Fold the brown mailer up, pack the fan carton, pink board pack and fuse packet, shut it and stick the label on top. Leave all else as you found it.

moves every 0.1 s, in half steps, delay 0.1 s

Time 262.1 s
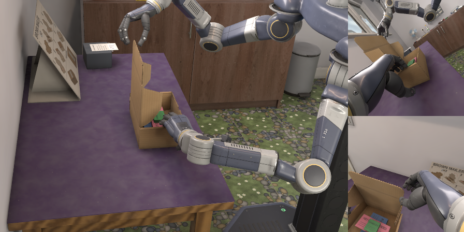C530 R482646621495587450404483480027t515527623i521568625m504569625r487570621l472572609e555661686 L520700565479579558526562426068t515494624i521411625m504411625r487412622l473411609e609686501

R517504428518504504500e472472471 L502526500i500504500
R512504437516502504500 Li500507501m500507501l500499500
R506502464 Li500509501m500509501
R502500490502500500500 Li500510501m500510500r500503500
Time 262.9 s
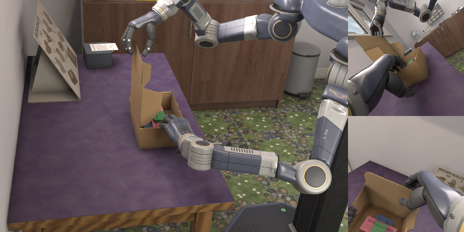C530 R486647605490592463404482480030t515524625i521569626m504569626r487570621l472572609e549656679 L520702565478577560525564427072t515494624i521408625m504408625r487411621l473410609e610687502

R498502500 Li500513500m500513500
Li500514500m500513500
Lm500513500
Li500513501m500513500
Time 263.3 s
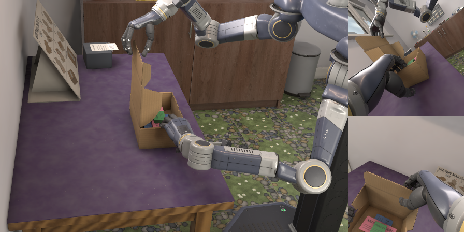C530 R485647605491592463404482480030t515524625i521569626m504569626r487570621l472572609e549656679 L520701565478577560525564428069t515494624i521410625m504410625r488413621l473410609e610687502

Li500514501m500514500
hold
L501512502i500514500r500501500
L499498506i500514500m500514500
L499490504495502497500i500513500r500499500
L502488499r500498500
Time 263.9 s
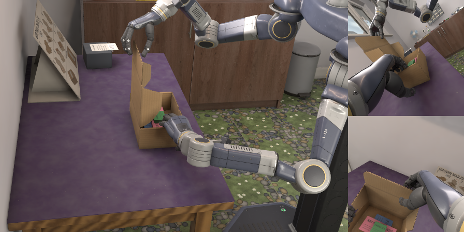C530 R485648605491592463404482480030t515524625i521569626m504569626r487570621l472572609e549656679 L520700566478578559526563427063t515494624i521417626m504417626r488414621l473410609e609686502

L507492489i500506500m500506499e499488487
L508496483i500501500m500501499
L506506485i500498500m499498500
L503518495i500496500m499496500
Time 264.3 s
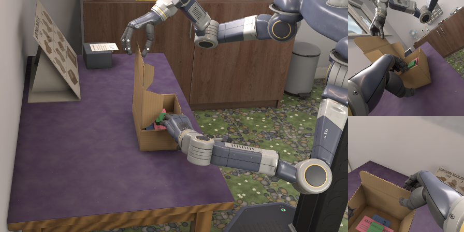C530 R485647605491592463404482480030t515524625i521569626m504569626r487570621l472572609e549656679 L520699563479579558526562426057t515494624i521422626m504422625r488412621l473410609e609685500

L502526499i500496499m500495500
L502532500i500497499m500496500
L501530502i500499500m500498500
Lm500501501
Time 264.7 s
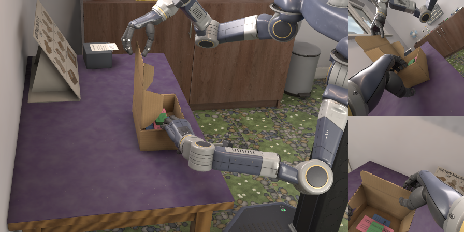C530 R485647605490592463404482480030t515524625i521569626m504569626r487570621l472572609e549656679 L521701562478577560525564427068t515494624i521411625m504411624r488411621l473410609e610686501

hold
Lm500504502
R500500500t500502500i500497500m500498500r500499500l500498500 Li499506500m500505502
R508498492500502500500t500506500i500493500m500494500r500495500l500495500 Li499506500m500508501r500503501
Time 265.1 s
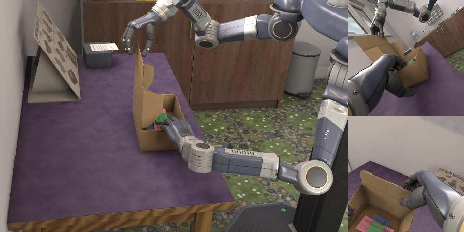C530 R485647605491592463404482480030t515524625i521569626m504569626r487570621l472572609e549656679 L520702562478577560525564427070t515494624i521410625m504408625r488409621l473410609e610687502

R518498477500506500500l500495500 Lr499505501
R517498479500506500500t500505500i500493500m500494500r500495500l500495500 Lm501508500
R509500490t500504500i500493500m500494500r500495500l500495500 Lm501504499r500506501
Rt500505500i500493500m500494500r500495500l500495500 L502490500499502498500i500498500m500498499r500504501
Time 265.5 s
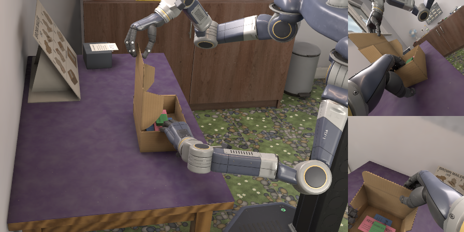C530 R487647602490592463403482483016t515531625i521561626m504562626r487564621l472566609e548656678 L520704563479578559525562426064t515495624i521416625m504416626r487411622l473409609e610687502

R504498501t500505500i500493500m500494500r500495500l500495500 L502476500498504500500i500497500
Rt499505500i500493500m500494500r500495500l500495500 L502464500500504500500m500497500r500503500
Rt499505500m500494500r500495500l500495500 L502458500r500500499
Rt500505500m500495500r500495500l500495500 L503464495500502500500m500499500r500498499e491484486
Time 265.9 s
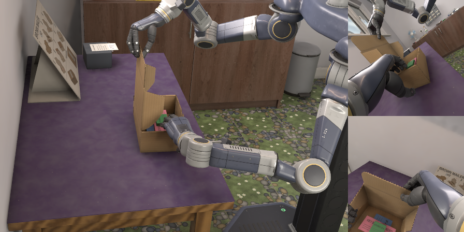C530 R488647602490592463403482483002t515536625i521553626m504554626r487558622l472559609e548656678 L520699563481579558524562425066t515494624i521413625m504413625r487415622l473410609e609685501

R504500501t500504499i500495499m500499499r500492500l500492500 L506474485r500497500e497486485
R504500501500500502500t502516493i499490496m501497497r500492500l500492500 L506494485e501494494
Rt503526488i498484493m501494496 L504514491e503502503
Rt504531485i498481492m501493496r501495498 L503526497
